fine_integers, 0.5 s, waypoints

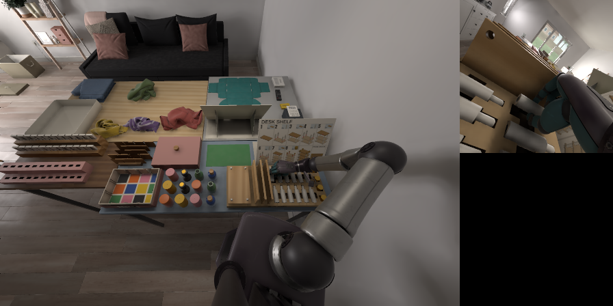R 436 95 54, -17 48 -86, -31 80 51, 9, tips 15 29 124, 15 63 125, 6 44 68, -9 40 60, -21 39 54. Camera 7 179 868, 49 20 -84, 38 -92 0
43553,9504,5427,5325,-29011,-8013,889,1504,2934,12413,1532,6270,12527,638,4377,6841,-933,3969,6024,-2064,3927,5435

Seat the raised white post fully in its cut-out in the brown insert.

43875,8866,5672,6259,-30684,-3751,0,1704,4434,12013,1746,4855,12073,642,4380,6423,-1039,4074,5653,-2058,3976,5253
